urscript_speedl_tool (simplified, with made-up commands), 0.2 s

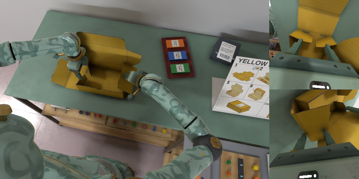R -14 806 416, -41 74 54, -80 -57 18, 56. L -254 819 465, 3 100 -3, 22 2 98, 76. Base. Camera 903, 0 92 40, 100 0 0

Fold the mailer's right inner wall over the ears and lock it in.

right: speedl(in_tool([0.021, 0.052, 0.040, 0.48, 0.03, -0.21]), a=5)
right: rq_move(125)
left: speedl(in_tool([0.000, 0.000, 0.000, 0.00, 0.00, 0.00]), a=5)
left: rq_move(78)
set_base([0.000, 0.000, 0.00])
